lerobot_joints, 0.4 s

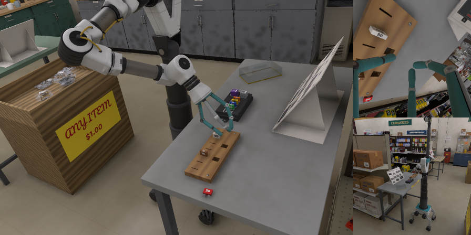R joints 27 83 -74 129 5 -47 79, 492 -366 978, 64 -2 -77, 77 10 64, 29, tips 0 -45 200, 8 4 200, -8 4 200. Torso joints 530. Base. Camera 883 -1144 1636, -52 65 -55, 83 54 -15
{"j1.pos": 27.1, "j2.pos": 83.0, "j3.pos": -73.7, "j4.pos": 128.8, "j5.pos": 4.6, "j6.pos": -46.9, "j7.pos": 79.0, "grip.pos": 16, "thumb_x.pos": 0.0, "thumb_y.pos": -44.9, "thumb_z.pos": 199.9, "index_x.pos": 7.9, "index_y.pos": 4.1, "index_z.pos": 199.6, "middle_x.pos": -7.6, "middle_y.pos": 4.0, "middle_z.pos": 199.9, "t1.pos": 530.2, "forward.pos": 0.0, "left.pos": 0.0, "turn_left.pos": 0.0}

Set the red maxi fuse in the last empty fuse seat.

{"j1.pos": 35.8, "j2.pos": 70.7, "j3.pos": -75.7, "j4.pos": 115.4, "j5.pos": 13.1, "j6.pos": -76.9, "j7.pos": 60.8, "grip.pos": 16, "thumb_x.pos": 0.0, "thumb_y.pos": -44.7, "thumb_z.pos": 199.9, "index_x.pos": 7.9, "index_y.pos": 4.2, "index_z.pos": 199.0, "middle_x.pos": -6.6, "middle_y.pos": 4.1, "middle_z.pos": 199.6, "t1.pos": 530.7, "forward.pos": 0.0, "left.pos": -0.2, "turn_left.pos": 0.0}
